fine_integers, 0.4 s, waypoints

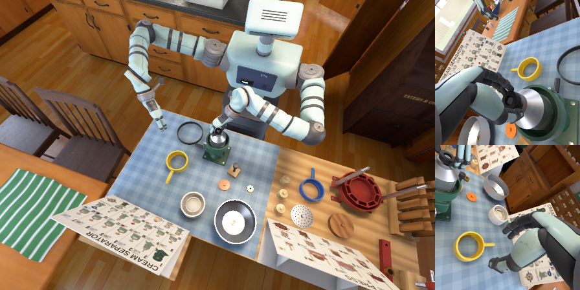R 500 -317 282, 0 0 -100, 71 71 0, 48, tips 13 9 104, 20 70 105, 5 70 105. L 422 -85 231, 0 1 -100, -77 64 1, 33, tips 13 -17 104, 20 -62 105, 6 -62 105. Base. Camera 870 41 970, -45 -13 -88, -33 94 3
50031,-31733,28184,12039,29015,-11,4781,1301,911,10446,2020,6953,10539,537,6951,10533,42242,-8459,23104,-13274,28419,167,3264,1285,-1669,10433,2027,-6164,10498,582,-6222,10548,0,0,0

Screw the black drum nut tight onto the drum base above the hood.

50060,-31743,28164,12039,29011,-13,4767,1299,934,10447,2017,7010,10534,533,6988,10528,42316,-8509,23207,-23357,20943,85,3224,1259,-1676,10434,2025,-6174,10495,580,-6231,10544,5,8,1
